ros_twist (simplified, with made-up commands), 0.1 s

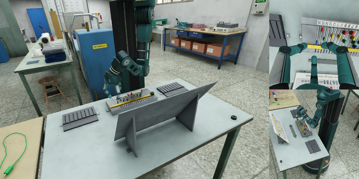R 144 -316 919, 0 0 -100, 61 79 0, 46, tips 0 -31 153, 27 16 153, -27 16 152. Base. Camera 836 -685 1375, -70 53 -48, 63 78 -6

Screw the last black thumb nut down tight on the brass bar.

twist: {linear: {x: 0.136, y: 0.232, z: -0.008}, angular: {x: -0.01, y: 0.01, z: 0.85}}
gripper: {position: 0.046}
thumb: {thumb_x: 0.000, thumb_y: 0.000, thumb_z: 0.000}
index: {index_x: 0.000, index_y: 0.000, index_z: 0.000}
middle: {middle_x: 0.000, middle_y: 0.000, middle_z: 0.000}
cmd_vel: {linear: {x: 0.000, y: 0.000}, angular: {z: 0.00}}
